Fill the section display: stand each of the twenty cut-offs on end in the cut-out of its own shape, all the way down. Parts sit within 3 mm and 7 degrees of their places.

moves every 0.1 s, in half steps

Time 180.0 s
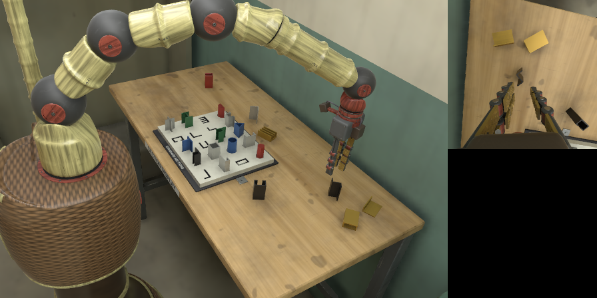C537 R594691482499600501428500431034e497578472

R513526493
Re511534506
hold
hold
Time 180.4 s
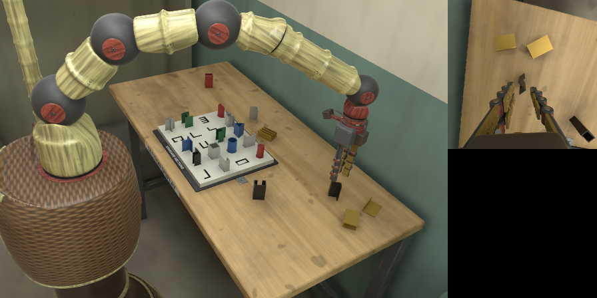C537 R596694481500600501429500430034e498582472

hold
hold
hold
R495496503
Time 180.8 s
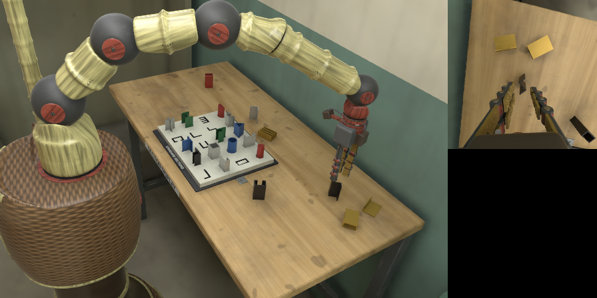C537 R596695481500600500429500430034e498582472

R493496505
hold
hold
hold
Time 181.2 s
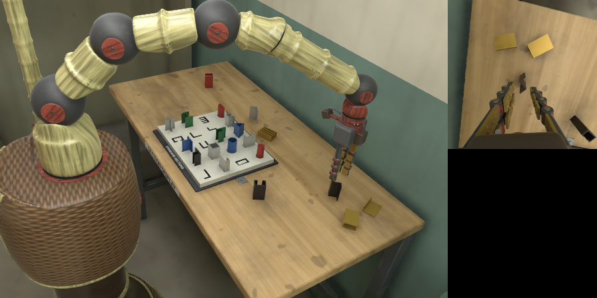C537 R595695481500600500429501430034e498581472

R497514500499498502500
R497532500499496502500
R496546502
R497542500500498500474
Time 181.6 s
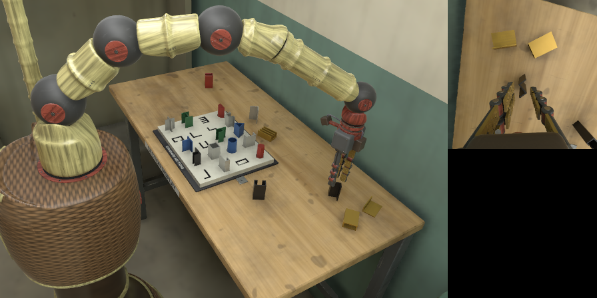C537 R595702481499600500430499429034e500585472

R494534501
R496522499
hold
R499500502
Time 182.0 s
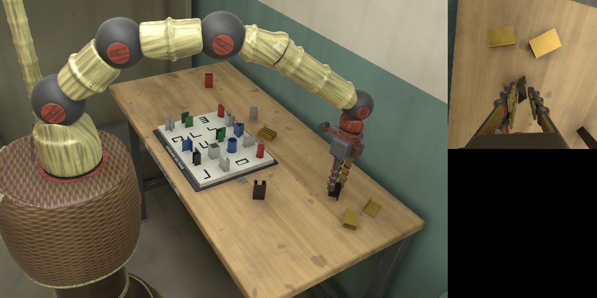C537 R595706481499600500430499428020e501588472

hold
R496496502501500498491
R496496502501500498491
R497490500500500500491
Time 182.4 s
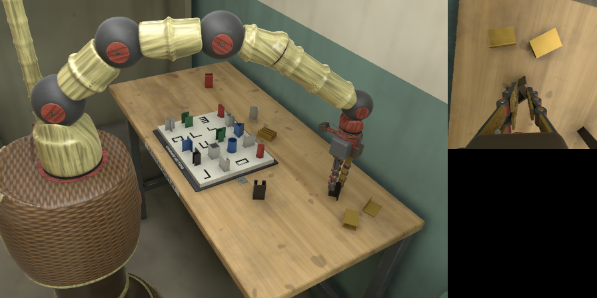C537 R595706481500600501430500428017e501588472

R497482500
R497466500
R496454502
R497444500
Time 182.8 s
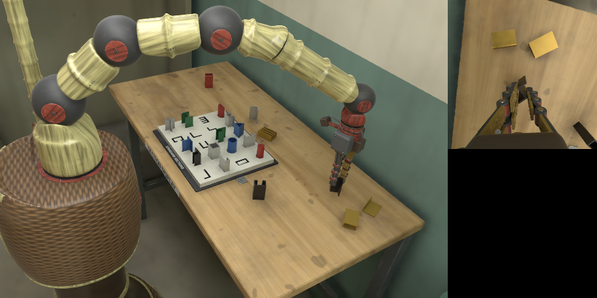C537 R595700481500600500430500428017e500585472

R497448500
R497464500
R497480500
hold
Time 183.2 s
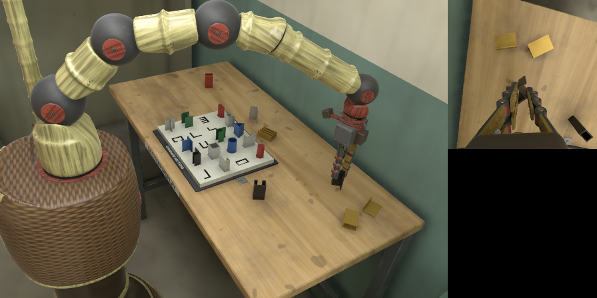C537 R595694481499600500430500428017e498582472

hold
hold
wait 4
R487478510500498500500
R474460520500496500500
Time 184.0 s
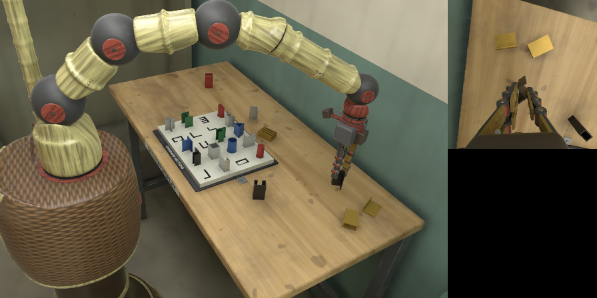C537 R595694481499600500431500428017e498581472

R453442542500490500500
R431442560500484500500
R415452578500480500500
R405466583500480500500
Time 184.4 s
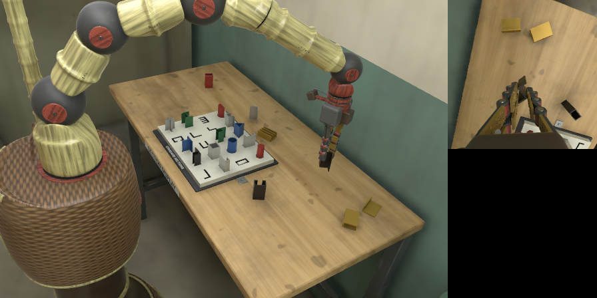C537 R583683492500600500438500422017e487568477

R402480588500480503500
R402486588500478503500
R401492585500478503500
R400494584502478501500
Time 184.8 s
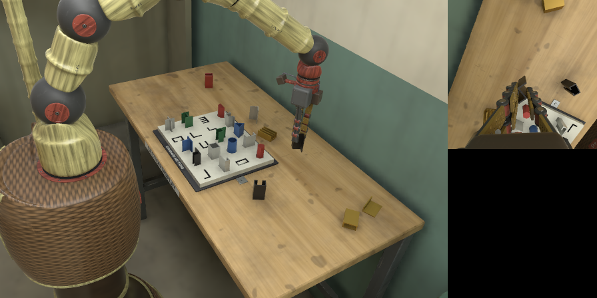C537 R564680510500600500450500413017e475558484

R398494583502478501500
R398494583502480501500
R397498581500480503500
R398500580502480501500
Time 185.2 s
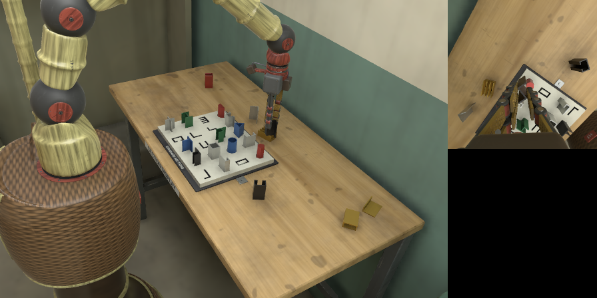C537 R544680527500600500463500407017e463551490

R396502576502480501500
R396502573502480501500
R394504572502480501500
R393510570502480501500
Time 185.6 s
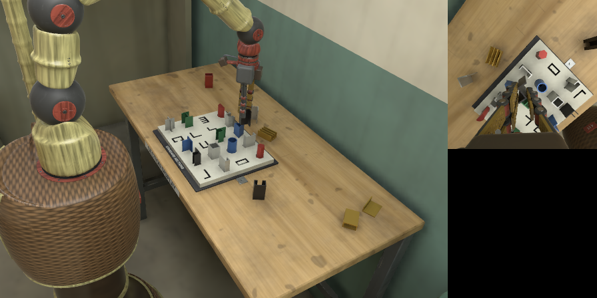C537 R525681540500600500475500403017e452547496

R394520566502480501500
R399528563502480501500
R412540550500484503500
R432544538500488503500
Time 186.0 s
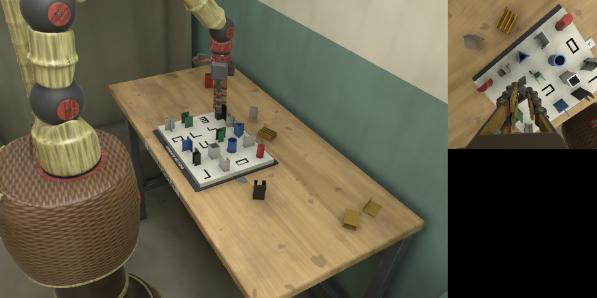C537 R503687555500600499489499401017e444547501

R461546520
R485540506
R498526499503500500500
R501514496
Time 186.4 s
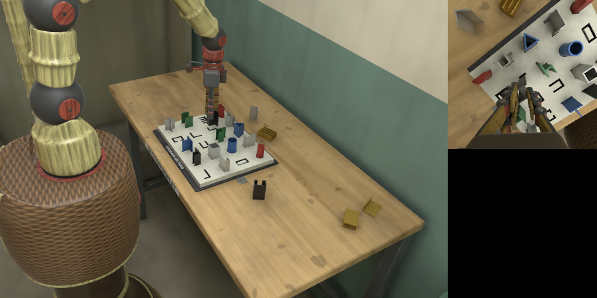C537 R497695558499600499492499400017e445550505

hold
hold
hold
R498498499
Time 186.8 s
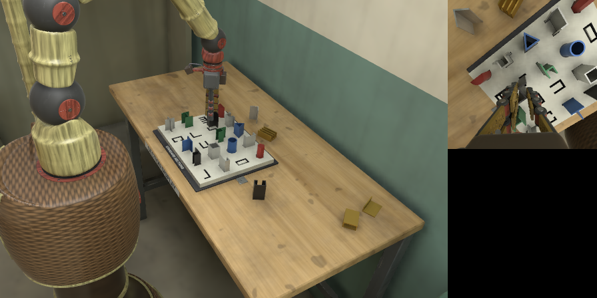C537 R498696558500600500492500400017e446550506

hold
hold
R500496497
R502496494
hold
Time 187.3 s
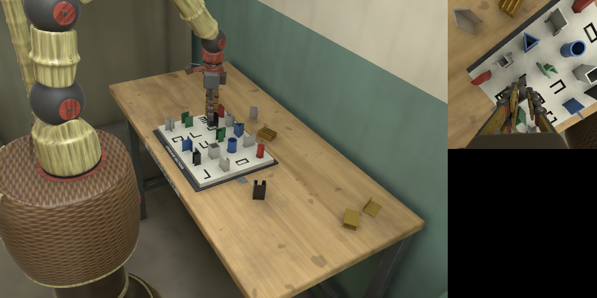C537 R498696558499600500492500400017e446550506

hold
hold
R498500496
R498504496
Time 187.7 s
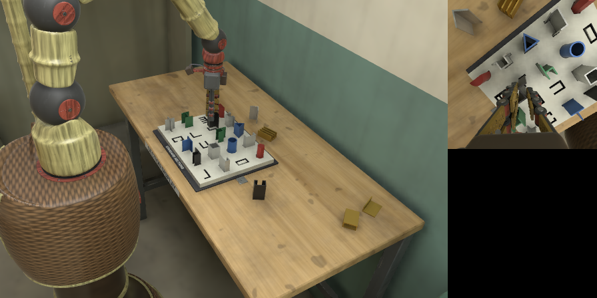C537 R498697557499600500492500400017e446551506

R498510496
R498514499
R498518499
R498518499
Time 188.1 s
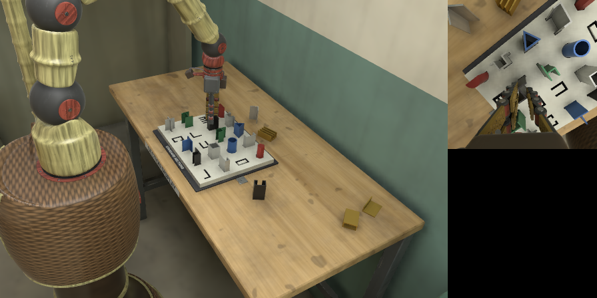C537 R498700557499600500492500400017e447552507

R500518497
R500518497
R498510496
hold
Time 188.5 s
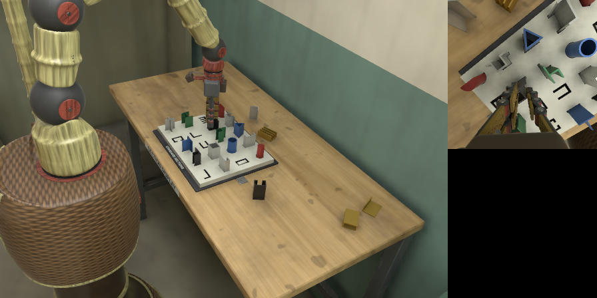C537 R498704557499600500492500400017e449554508

Re499516502
hold
hold
hold
R500498497500498500510
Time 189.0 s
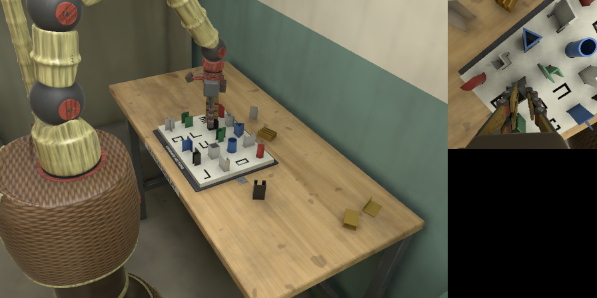C537 R498704557499600500492500400017e448555508

hold
R500498497500500500500
hold
hold
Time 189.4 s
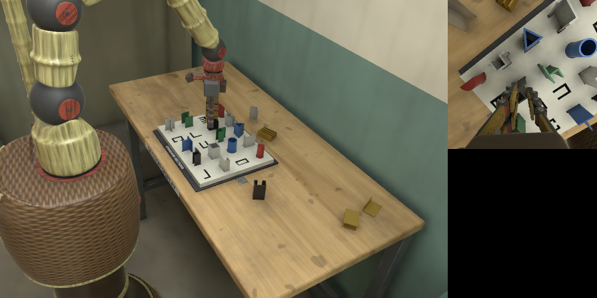C537 R498704557499600500493500400020e448555508

hold
R498496499
hold
R498484499
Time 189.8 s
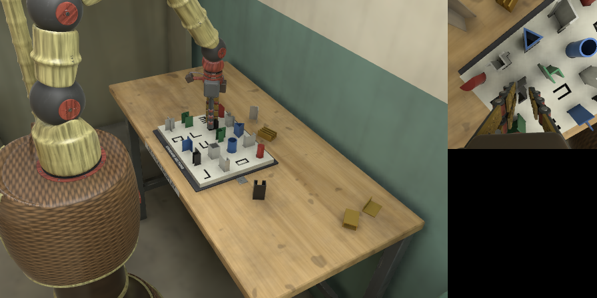C537 R498704557499600500492500400027e448555508

R500464497
R514442496501504506500
R537432492500510513500
R574438490504518524500
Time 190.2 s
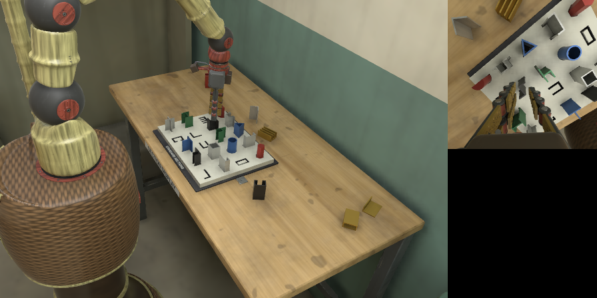C537 R501695557496600500490500401027e448551505

R607458485507526533500
R626480480509532540528
R631492477511534544500
R626498477513534541500
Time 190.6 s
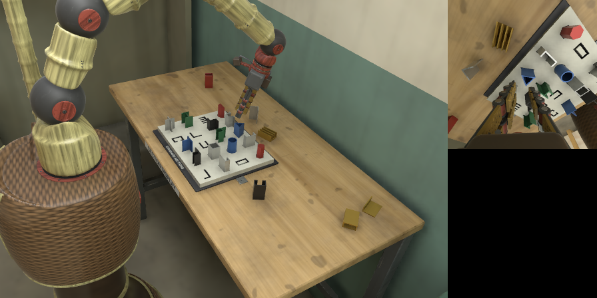C537 R527689554468594511468499405027e469561503

R620504475516534538500
R611512476518532535500
R601524476518530532500
R594532478518528529500
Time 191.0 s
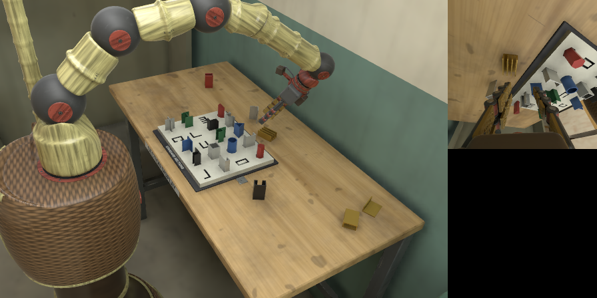C537 R549693549451582529449499414051e492582498

R585538481518526525500
R575542483518524522500
R546542491513518516500
R514536501508510509500
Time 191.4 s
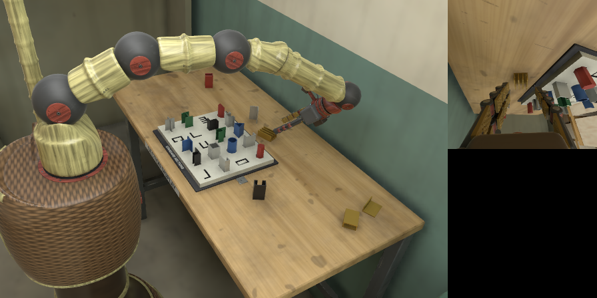C537 R562701547445571544438499422055e506606491

R494520508
Re500532503
hold
hold
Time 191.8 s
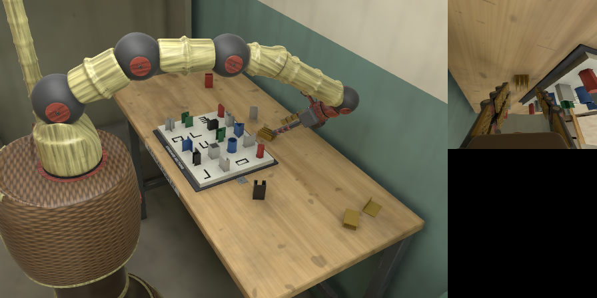C537 R561703548445570545437500423055e506609491

hold
hold
hold
R494496501
hold
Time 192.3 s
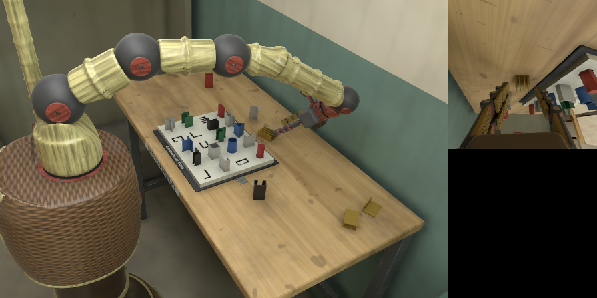C537 R562703548445570545437500423055e506609491

hold
hold
R488508506500504500500
R478522515
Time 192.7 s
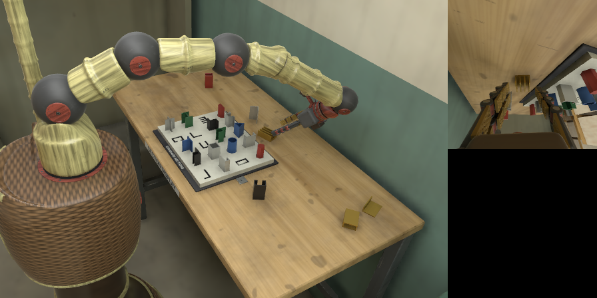C537 R560704549445570546436500424055e506608491

R468530521500504500500
R471530520500502500460
R478522515501502498460
R484516510500500500460
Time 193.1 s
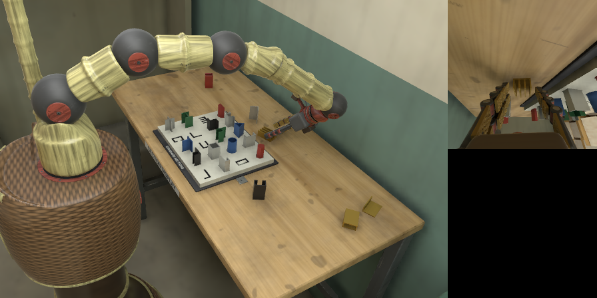C537 R556711553446570547435500424055e505608494

hold
R494500501500500500460
R497496498501500498461
R497496498500500500461
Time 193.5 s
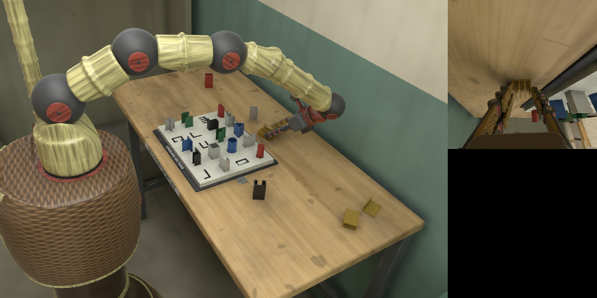C537 R555711554446570546435500424039e504608494

hold
R498492499500500500500
R498480499
R498466499
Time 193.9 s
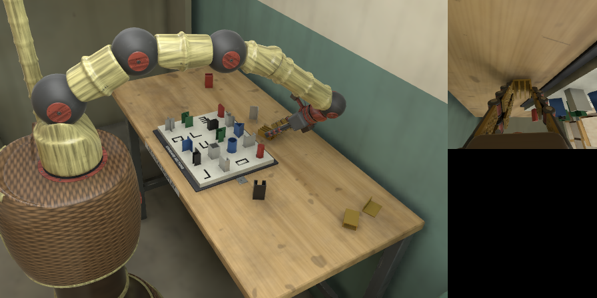C537 R555709554446570546435500424038e504607494

R497452498
R497446498
R498448499
R497464498
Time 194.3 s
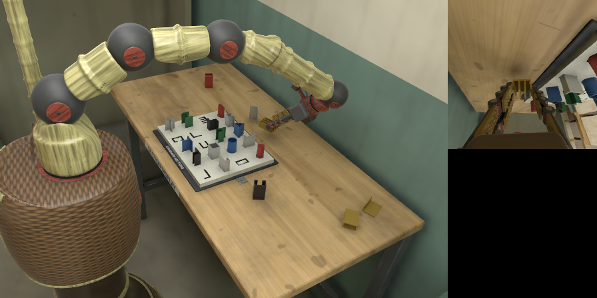C537 R555700554446571546435500424038e502601494

R498480499
hold
hold
hold
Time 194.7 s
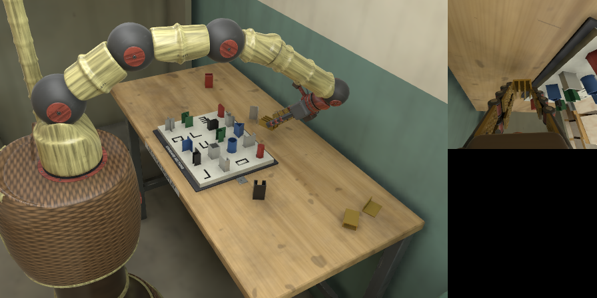C537 R555699554446570546435500424038e502600494

R486478502495494493500
R472456506488486486500
R448432517480472471500
R426428525474462459500
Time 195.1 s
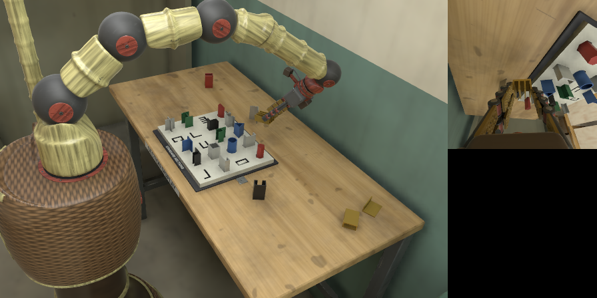C537 R549691556451581533445500417038e496589497

R411436531472454449500
R407452530472452445500
R404470528478450441500
R403480525482450439500
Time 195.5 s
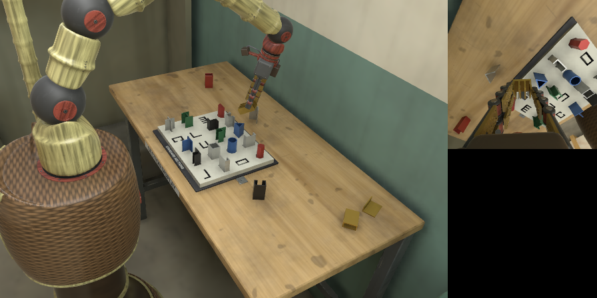C537 R530683562481598506475501403038e471563506

R401488521487450439500
R403492519493452438500
R402498517499454440500
R406502515503456441500
